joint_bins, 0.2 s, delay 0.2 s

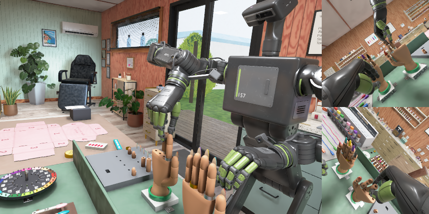R joints 102 19 -99 96 66 -65 68, 528 26 1021, 1 1 -100, 95 31 1, 5, tips 17 32 124, 16 59 125, 7 45 63, -10 43 56, -22 42 51. L joints 37 68 -72 135 -29 -49 93, 451 177 940, 63 -19 -75, -72 21 -66, 8, tips 15 -36 124, 21 -58 125, 4 -58 125, -12 -58 122, -28 -60 109. Torso joints 425. Camera 858 461 1218, -57 -80 -21, -82 57 6

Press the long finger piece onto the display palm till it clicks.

127 127 128 128 127 127 131 0 128 128 128 128 128 128 128 128 128 128 128 128 128 128 128 128 128 128 128 128 128 128 20 128 128 128 128 128 128 128 128 128 128 128 128 128 128 128 128
